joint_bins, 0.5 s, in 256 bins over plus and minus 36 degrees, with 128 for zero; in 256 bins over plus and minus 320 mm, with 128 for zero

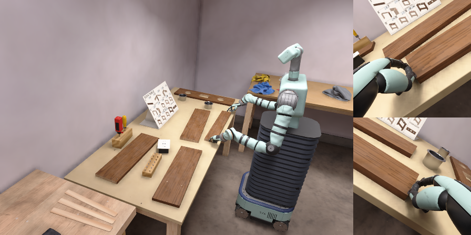R joints 3 20 12 95 62 -66 10, 447 -342 726, 7 31 -95, 100 -3 7, 0, tips 28 66 79, 20 93 102, 4 34 53. L joints 5 27 -12 101 44 -57 36, 455 232 727, 7 -31 -95, -100 0 -7, 0, tips 27 -66 79, 20 -93 102, 5 -33 54. Torso joints 253. Base. Camera 156 1811 1787, 33 -82 -47, -92 -39 4

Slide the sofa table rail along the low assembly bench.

120 117 126 143 118 125 133 0 128 128 128 129 128 128 128 128 128 118 139 132 134 138 134 122 0 128 128 128 129 128 128 128 128 128 128 128 128 128
